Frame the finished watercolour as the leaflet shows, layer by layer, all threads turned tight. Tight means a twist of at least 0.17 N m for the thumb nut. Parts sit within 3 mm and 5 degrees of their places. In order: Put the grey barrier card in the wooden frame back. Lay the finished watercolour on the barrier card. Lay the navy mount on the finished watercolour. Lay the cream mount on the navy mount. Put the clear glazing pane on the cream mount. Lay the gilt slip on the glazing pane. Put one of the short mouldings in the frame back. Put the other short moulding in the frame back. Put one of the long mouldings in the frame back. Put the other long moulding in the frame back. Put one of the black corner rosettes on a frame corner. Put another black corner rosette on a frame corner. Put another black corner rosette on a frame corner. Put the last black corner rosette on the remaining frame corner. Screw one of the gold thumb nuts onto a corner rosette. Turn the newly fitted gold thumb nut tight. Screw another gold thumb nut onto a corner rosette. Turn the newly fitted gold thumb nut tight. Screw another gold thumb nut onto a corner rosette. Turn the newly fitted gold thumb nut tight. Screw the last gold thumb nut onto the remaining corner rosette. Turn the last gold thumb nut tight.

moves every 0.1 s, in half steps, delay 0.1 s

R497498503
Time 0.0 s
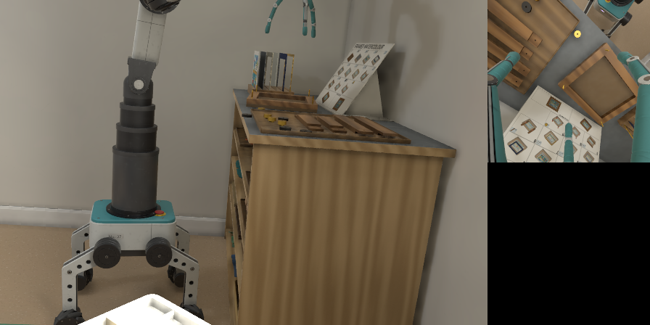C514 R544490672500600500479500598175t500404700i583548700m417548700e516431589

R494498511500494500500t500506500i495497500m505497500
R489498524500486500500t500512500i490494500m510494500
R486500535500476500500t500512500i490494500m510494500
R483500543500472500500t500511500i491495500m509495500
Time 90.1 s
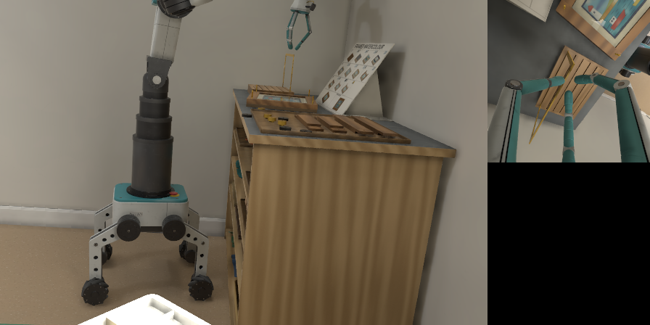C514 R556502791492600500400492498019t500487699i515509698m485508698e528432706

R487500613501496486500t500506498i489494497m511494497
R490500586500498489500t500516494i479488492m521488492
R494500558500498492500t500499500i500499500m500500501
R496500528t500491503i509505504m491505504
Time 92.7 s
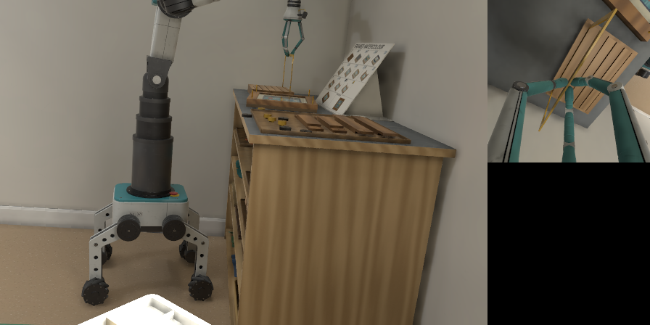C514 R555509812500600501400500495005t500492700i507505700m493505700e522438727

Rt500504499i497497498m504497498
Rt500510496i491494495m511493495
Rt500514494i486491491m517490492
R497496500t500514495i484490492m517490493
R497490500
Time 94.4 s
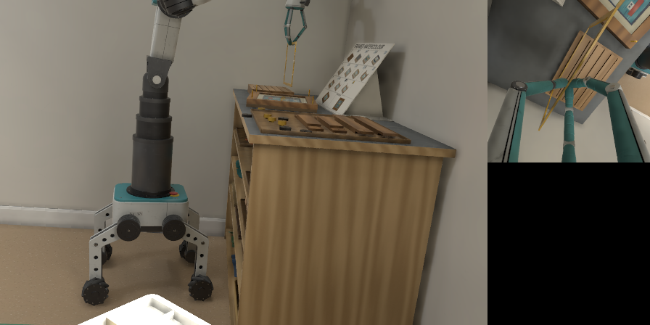C514 R555497802500600500400500495000t500492699i504503699m496503699e523430718

R504498354
R505498356
R504498357
R499498358
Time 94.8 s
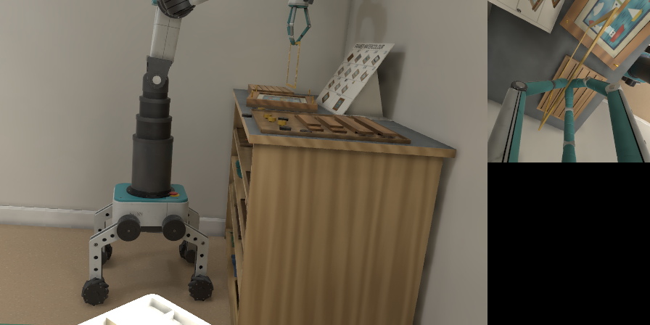C514 R556497778501600501400501495000t500492699i504503699m496503699e527425693

R492500360499498501500
R475504362499494501500e484504365
R455508370499488501500e475504368
R432512380497484500500e468504374
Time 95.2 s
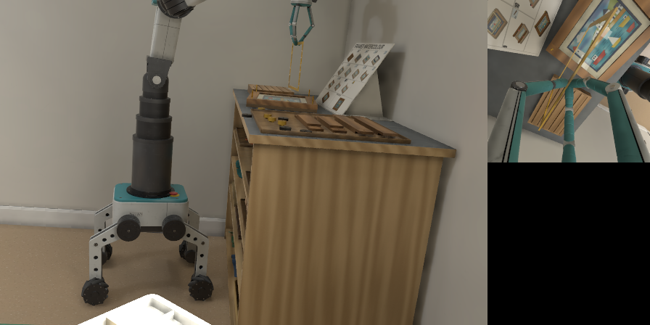C514 R556497754500600501400500494000t500492699i504503699m496503699e526425669

R416514395497480500500e464508386
R413516412499480501500
R419514428499480501500
R433512442499484501500
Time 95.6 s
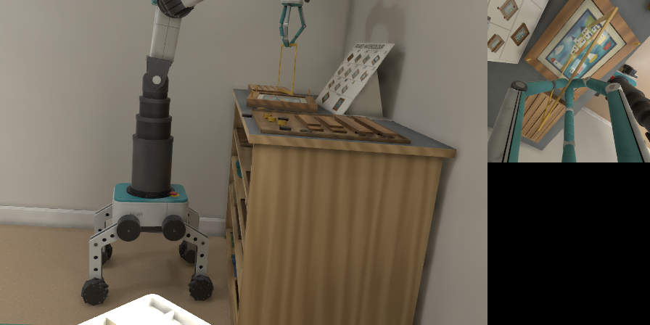C514 R544500735501600501401501484000t500492699i504503699m496503699e520425649

R445508456499486501500
R461504470
R474502481499494501500
hold
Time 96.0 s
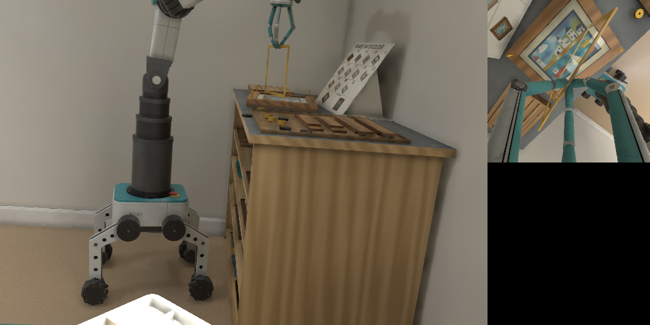C514 R534502726501600500403501476000t500492699i504503699m496503699e516428639

hold
R496498501
hold
hold
hold
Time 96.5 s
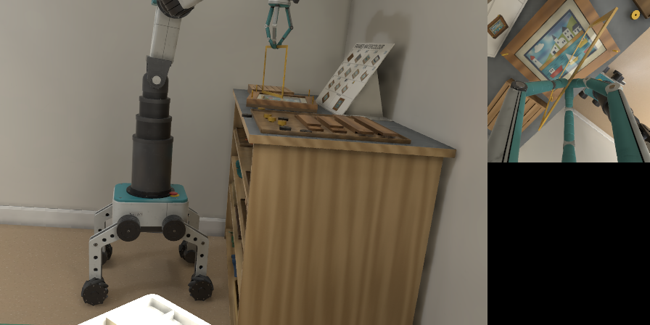C514 R532502725500600500403500475000t500492699i504503699m496503699e515428638

R497502503501500501500
R497504503
R497506503504502502500
R496506501504504502500
R491504503503506500500
